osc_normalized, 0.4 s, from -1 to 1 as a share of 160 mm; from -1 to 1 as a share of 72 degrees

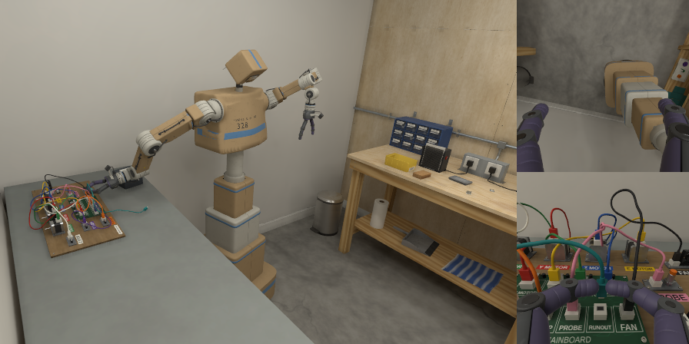R -306 -730 72, -31 -93 -22, -95 31 1, 6, tips 0 -12 130, 0 11 130. L 313 262 295, 0 0 -100, 0 -100 0, 126, tips 0 75 146, 0 -74 147. Base. Camera 1184 -1415 814, -54 75 -38, 80 60 6

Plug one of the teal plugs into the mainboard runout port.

[-0.002, -0.003, -0.109, 0.012, -0.008, 0.000, 1.00, 0.000, 0.000, 0.000, 0.000, 0.000, 0.000, 0.000, 0.000, 0.000, 0.000, 0.000, 0.000, -1.00, 0.000, 0.000, 0.000, 0.000, 0.000, 0.000, 0.000, 0.000, 0.000]
